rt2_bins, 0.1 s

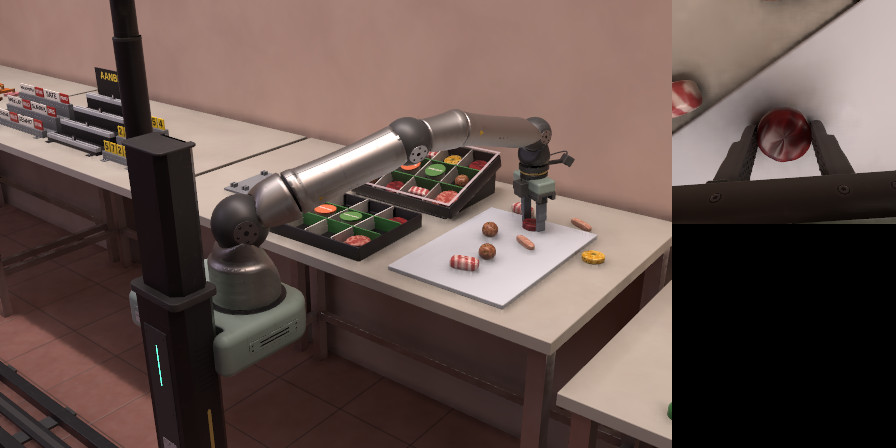R 727 -262 28, 6 -4 -100, -45 -89 0, 49. Base. Camera -831 -1109 762, 66 64 -39, 69 -72 -3

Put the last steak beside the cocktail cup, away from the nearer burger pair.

0 128 128 131 128 128 128 144 128 128 128
